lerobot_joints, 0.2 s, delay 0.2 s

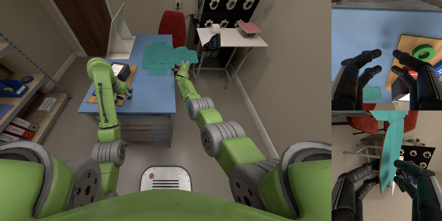R joints -9 55 0 27 -56 -27 71, 903 -157 844, 93 -21 -30, 31 -1 95, 28, tips 18 -22 147, 18 22 146, -18 22 146, -18 -21 146. L joints 6 -21 88 65 61 -146 -37, 527 238 911, 34 0 -94, 0 100 0, 20, tips 18 18 147, 18 -18 147, -18 -18 147, -18 18 147. Torso joints 575. Base. Head 0 57. Camera 104 1 1408, 54 0 -84, 0 -100 0
{"right_j1.pos": -9.0, "right_j2.pos": 55.1, "right_j3.pos": 0.3, "right_j4.pos": 26.9, "right_j5.pos": -56.4, "right_j6.pos": -26.9, "right_j7.pos": 71.5, "right_grip.pos": 22, "right_thumb_x.pos": 18.4, "right_thumb_y.pos": -22.0, "right_thumb_z.pos": 146.7, "right_index_x.pos": 18.4, "right_index_y.pos": 21.6, "right_index_z.pos": 146.3, "right_middle_x.pos": -18.4, "right_middle_y.pos": 21.6, "right_middle_z.pos": 146.3, "right_ring_x.pos": -18.4, "right_ring_y.pos": -20.9, "right_ring_z.pos": 146.3, "left_j1.pos": 6.4, "left_j2.pos": -21.0, "left_j3.pos": 88.1, "left_j4.pos": 64.9, "left_j5.pos": 60.9, "left_j6.pos": -146.0, "left_j7.pos": -36.8, "left_grip.pos": 16, "left_thumb_x.pos": 18.4, "left_thumb_y.pos": 18.2, "left_thumb_z.pos": 146.8, "left_index_x.pos": 18.4, "left_index_y.pos": -17.8, "left_index_z.pos": 146.6, "left_middle_x.pos": -18.4, "left_middle_y.pos": -17.8, "left_middle_z.pos": 146.6, "left_ring_x.pos": -18.4, "left_ring_y.pos": 17.7, "left_ring_z.pos": 146.8, "t1.pos": 575.0, "forward.pos": 0.0, "left.pos": 0.0, "turn_left.pos": 0.0, "pan.pos": 0.1, "tilt.pos": 57.2}

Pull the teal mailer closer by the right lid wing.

{"right_j1.pos": -9.0, "right_j2.pos": 53.3, "right_j3.pos": 3.5, "right_j4.pos": 26.9, "right_j5.pos": -53.1, "right_j6.pos": -27.7, "right_j7.pos": 68.3, "right_grip.pos": 10, "right_thumb_x.pos": 18.4, "right_thumb_y.pos": -12.8, "right_thumb_z.pos": 146.7, "right_index_x.pos": 18.4, "right_index_y.pos": 14.5, "right_index_z.pos": 146.3, "right_middle_x.pos": -18.4, "right_middle_y.pos": 14.5, "right_middle_z.pos": 146.3, "right_ring_x.pos": -18.4, "right_ring_y.pos": -13.3, "right_ring_z.pos": 146.4, "left_j1.pos": 6.4, "left_j2.pos": -21.0, "left_j3.pos": 88.0, "left_j4.pos": 64.8, "left_j5.pos": 60.9, "left_j6.pos": -145.9, "left_j7.pos": -36.8, "left_grip.pos": 16, "left_thumb_x.pos": 18.4, "left_thumb_y.pos": 18.1, "left_thumb_z.pos": 146.8, "left_index_x.pos": 18.4, "left_index_y.pos": -18.0, "left_index_z.pos": 146.9, "left_middle_x.pos": -18.4, "left_middle_y.pos": -18.0, "left_middle_z.pos": 146.9, "left_ring_x.pos": -18.4, "left_ring_y.pos": 18.0, "left_ring_z.pos": 146.9, "t1.pos": 575.0, "forward.pos": 0.0, "left.pos": 0.0, "turn_left.pos": 0.0, "pan.pos": 0.1, "tilt.pos": 57.2}
